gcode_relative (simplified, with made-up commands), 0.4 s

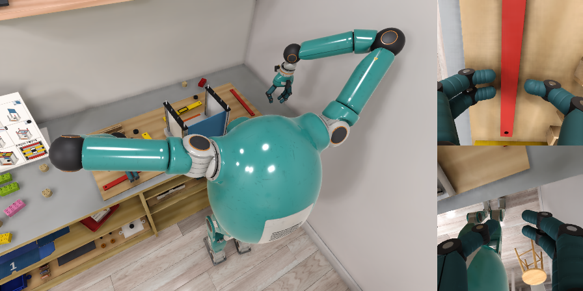R 299 -242 258, 1 1 -100, -6 -100 -1, 31, tips 0 -25 145, 12 23 147, -12 23 147. L 271 461 19, 0 0 -100, 96 27 0, 33, tips 0 26 130, 12 -25 131, -12 -25 130. Base. Camera -372 370 1001, 54 -28 -79, -37 -93 8

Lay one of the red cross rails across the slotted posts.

T1 G91 G1 X0.0 Y0.0 Z0.0 A0.0 B0.0 C0.0 S30.5
T2 G91 G1 X0.4 Y0.1 Z-8.2
